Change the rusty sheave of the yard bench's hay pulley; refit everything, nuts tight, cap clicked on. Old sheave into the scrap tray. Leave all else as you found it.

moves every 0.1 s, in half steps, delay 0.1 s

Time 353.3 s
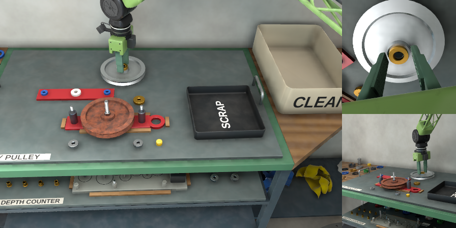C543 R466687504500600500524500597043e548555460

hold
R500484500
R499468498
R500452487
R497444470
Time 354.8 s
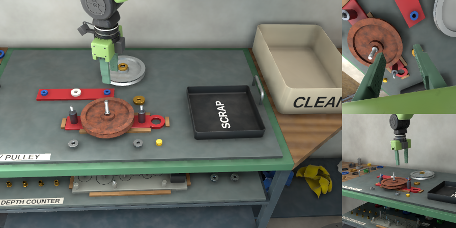C543 R463662452500600500524500597052e551529426

R493520422
R497534447
R498554476
R498570492
R500572500
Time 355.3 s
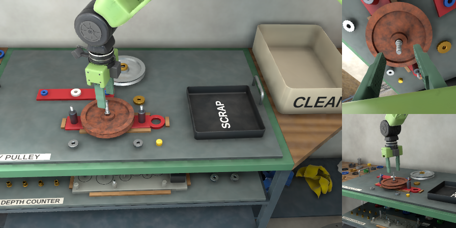C543 R461673440500600500524500597052e546533419

R500562500
R500544500
R500528500
R500514500
R500508500
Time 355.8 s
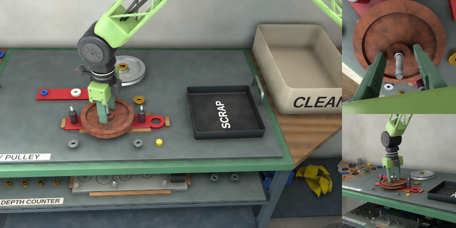C543 R461684440500600500524500597052e542539420

hold
hold
hold
hold
R501500502500500500460
R500500500500500500460
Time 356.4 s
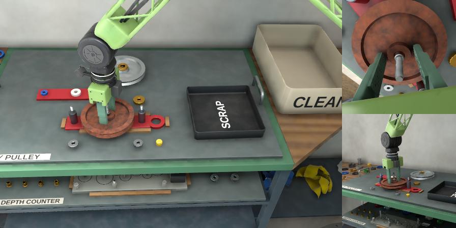C543 R461684440500600500524500597051e542540421

R500500500500500500460
R500500500500500500460
hold
hold
hold
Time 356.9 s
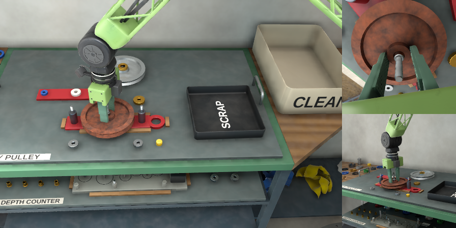C543 R461684440500600500524500597040e542540421

hold
R500486500
R500468500
R500448500
R500432500
R500430500
R500434500
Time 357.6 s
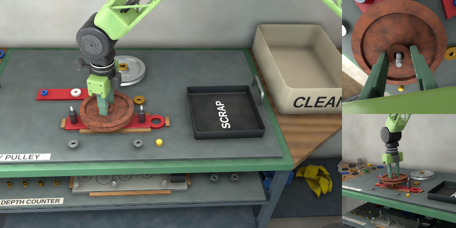C543 R461674440500600500524500597040e547532419

R503442501
R508448502
R531458504
R557468508
R586474513
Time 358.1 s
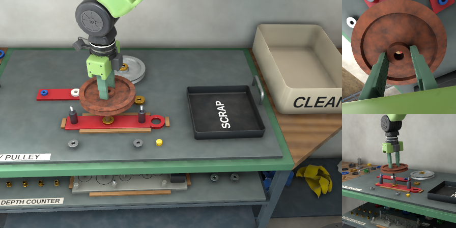C543 R466661441500600500524500597040e554523419

R602482516
R609490517
R609494517
R610500516
R610504516
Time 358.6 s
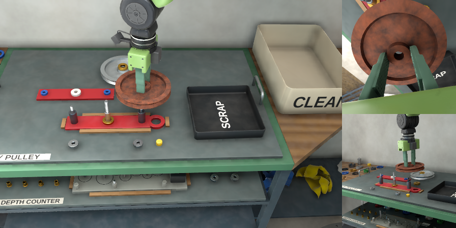C543 R494659445499600500524500597040e569508422

R609510517
R608512515
R609518517
R606524516
R603532515
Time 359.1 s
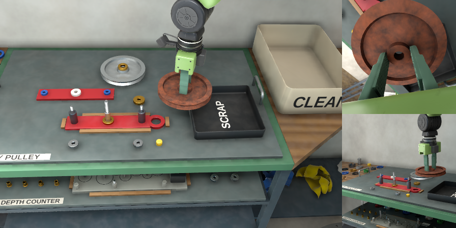C543 R523664449499600500524500597040e580501428

R599540515
R591552513
R578562510
R554562507
R531554506
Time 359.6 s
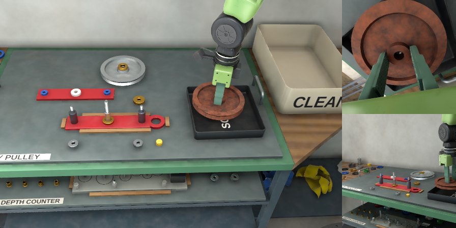C543 R547679453499600500524500597040e578506438

R514538501
R504522500
R502508499
R500508500500500500511
hold
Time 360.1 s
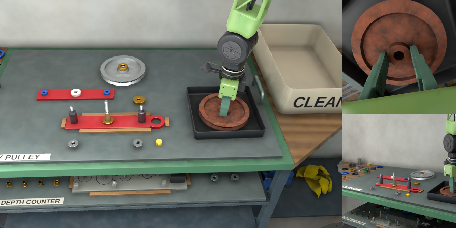C543 R550688453500600500524500597040e573512442

hold
hold
hold
hold
R500486500
R498472501
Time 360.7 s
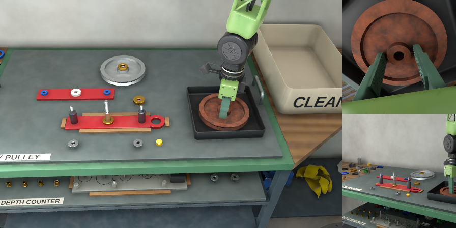C543 R550688453500600500524500597051e574511441

R489460506
R475460513
R452460528
R432464543
R418474551
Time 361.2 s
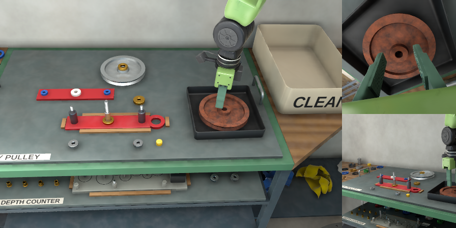C543 R542677458500600500524500597051e579506439

R415480552
R411486554
R409488555
R409492555
R411496554
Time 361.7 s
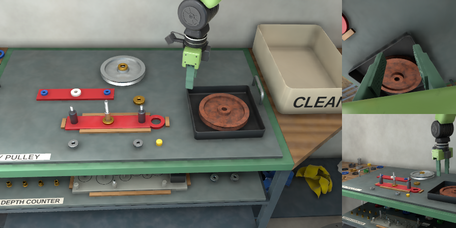C543 R518672472500600500524500597051e573513444

R412498556
R412500556
R409502555
R409506555
R411510554
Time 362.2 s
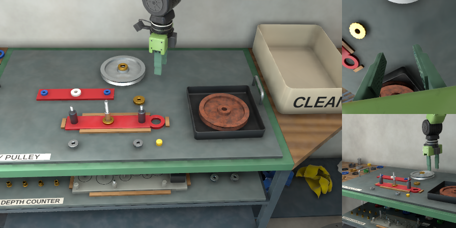C543 R494672487500600499524500597051e563527451

R411514554
R410520553
R415528550
R433534540
R452540530
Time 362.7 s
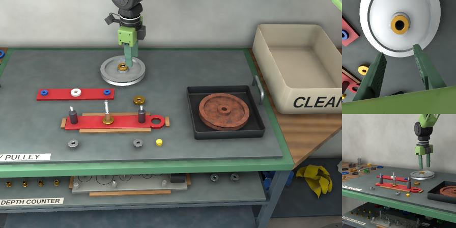C543 R471677501500600499524500597051e552547458

R474542516
R491544505
R499532498
R499522498
R500512500
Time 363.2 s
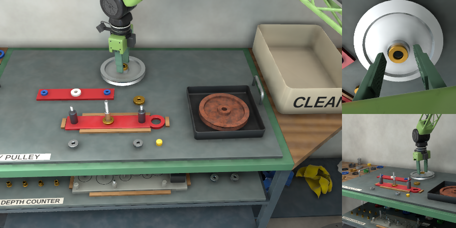C543 R466687504500600500524500597051e548555460

R500506500
hold
R500502500
hold
hold
R500500500500500500460
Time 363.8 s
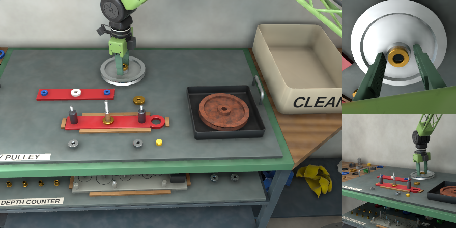C543 R466689504500600500524500597051e547556460

R500500500500500500460
R500500500500500500460
R500500500500500500461
hold
hold
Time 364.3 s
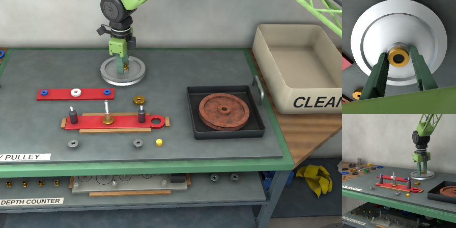C543 R466689504500600500524500597039e547556460

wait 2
R500486500
R501470497
R500450487
R498436471
R495428448
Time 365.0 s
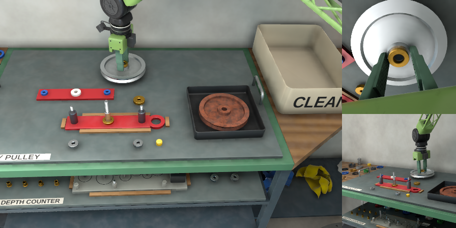C543 R466683502500600500524500597039e549550457

R494426429
R494436412
R495448405
R492454400
R493460397
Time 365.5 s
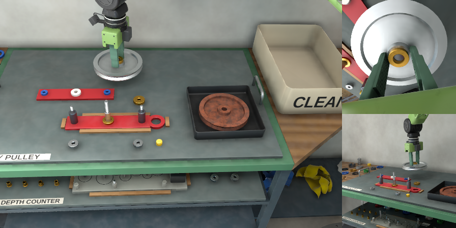C543 R465667481500600500524500597039e552535441

R492466396
R492472396
R493480397
R493488402
R494498417
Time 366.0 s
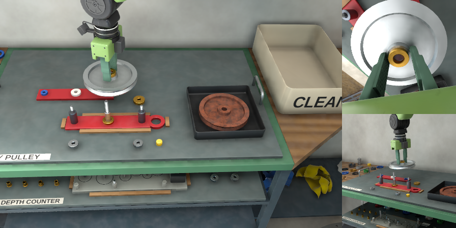C543 R463661453500600500524500597039e551528424

R495502435
R497510461
R498512479
R501508493
hold
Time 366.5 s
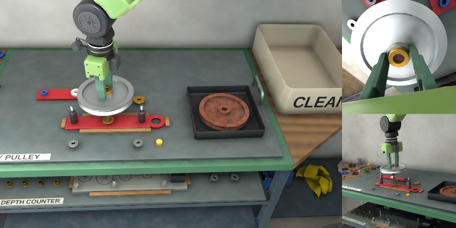C543 R461664440500600500524500597039e549529419

hold
hold
hold
R500498500
R499510498
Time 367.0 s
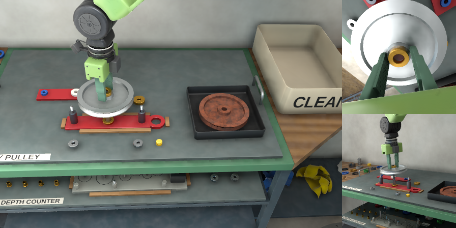C543 R462665440500600500524500597039e549529419

R500522500
R500528500
R500528500
R502526499
R502524499
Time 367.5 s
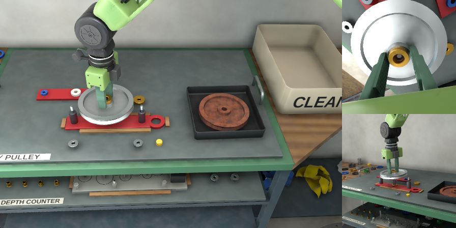C543 R461673440500600500524500597039e546533419

R502512499
hold
hold
hold
hold
R501498502
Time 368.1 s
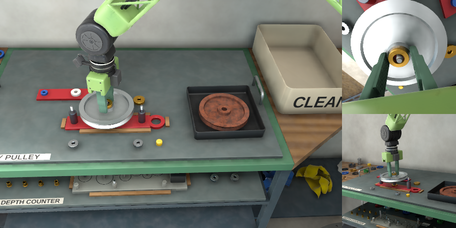C543 R462675440500600500524500597039e545534420

R501502502
R500506500
R500506500
R500504500
R500504500
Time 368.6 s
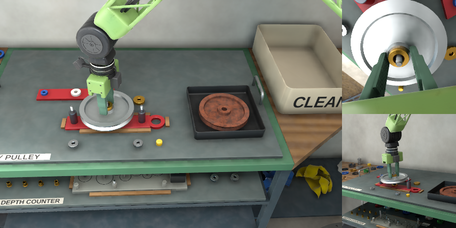C543 R461678440500600500524500597039e544536420

R502506499
R502506499
R500504500
R500504500
R500506500
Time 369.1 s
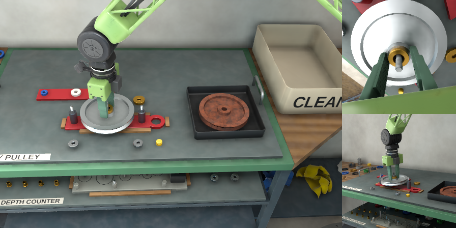C543 R461681440500600500524500597039e543538420

R500506500
R500504500
R500504500
R502506499
R502506499
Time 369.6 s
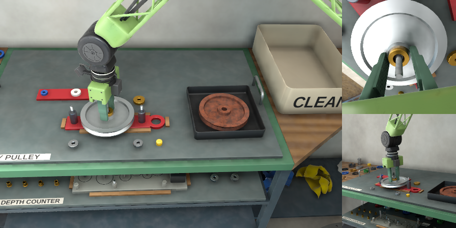C543 R461684440500600500524500597039e542539420

R500502500
hold
hold
hold
R500494500
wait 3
R500500500500500500513
hold
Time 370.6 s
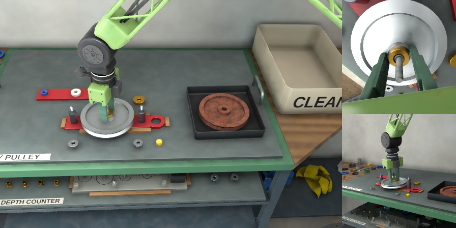C543 R461684440500600500524500597039e542540421

hold
hold
hold
hold
R502486499
R502468499
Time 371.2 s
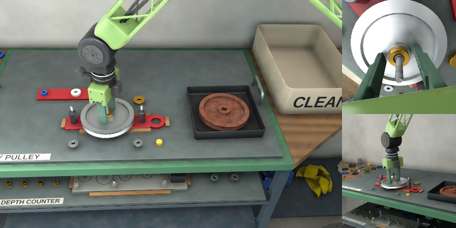C543 R461684440500600500524500597052e542539420

R502452499
R500446500
R500440500
R498442501
R491452509501494497500
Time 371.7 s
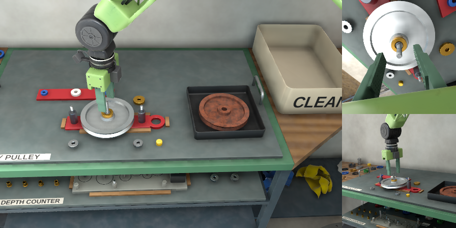C543 R461669440500600500524500597052e548531419

R480466522501490497500
R461486541500488500500
R443502560500486500507
R429518572500484500500
R427532575500482500500
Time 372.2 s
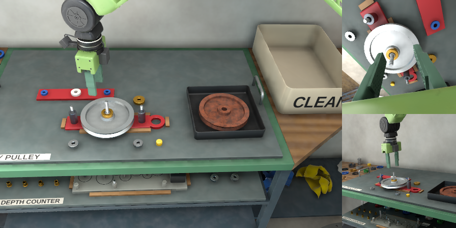C543 R450666452501600500512500599059e543540426

R430542576500482500500
R431552571501484502500
R440566562501486502500
R452574551501486502500
R469572530501490502500
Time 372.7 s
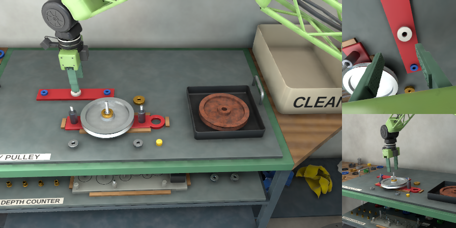C543 R433681470501600500497500600059e531567437

R487560514501494502500
R497542504
R500528500
R500516500500500500500
R500508500
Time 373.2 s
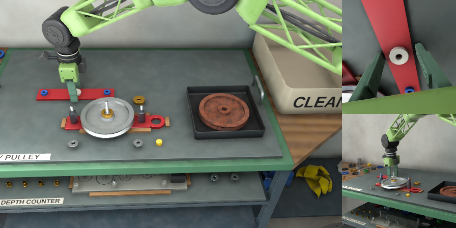C543 R431692471500600500494500600059e528576438

hold
hold
hold
R500500500500500500460
R502500499500500500460
R502500499500500500460
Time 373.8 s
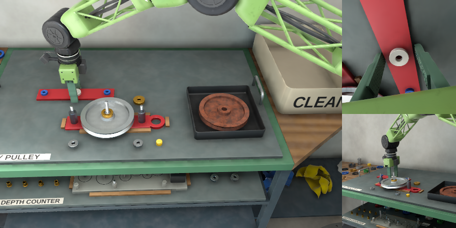C543 R431692472500600500494500600050e528576438

R500500500500500500490
R500500500500500500490
R500500500500500500490
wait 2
R500486500
R500472500
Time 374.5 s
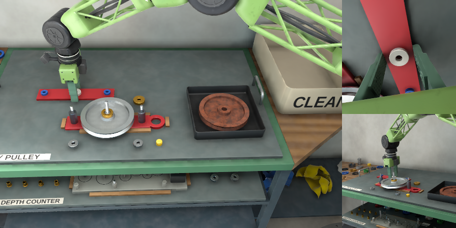C543 R431692472500600500494500600050e529575438

R500450500
R500438500
R500432500
R500434500
R500438500
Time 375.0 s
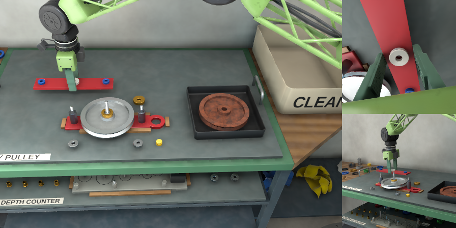C543 R431677472500600500494500600050e531567437

R501448497
R510454490
R520458478
R537464462
R550470446
